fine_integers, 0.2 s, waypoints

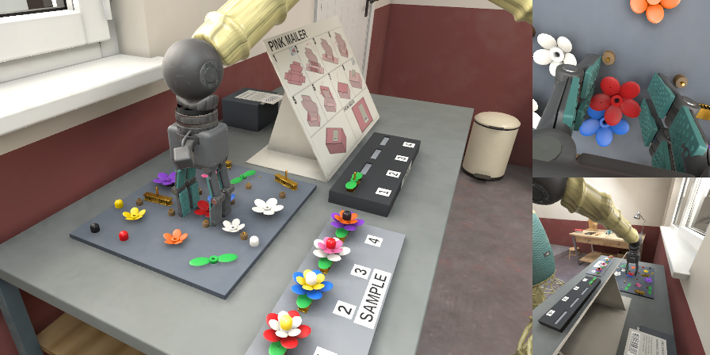R 788 -39 28, -1 0 -100, 96 -29 -1, 51. Base. Camera 594 529 404, 13 -87 -48, -99 -16 1
78809,-3886,2786,-25144,-18724,30,5089,0,0,0

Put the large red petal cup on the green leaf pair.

78838,-3895,2794,-25151,-18727,22,4995,-4,1,1
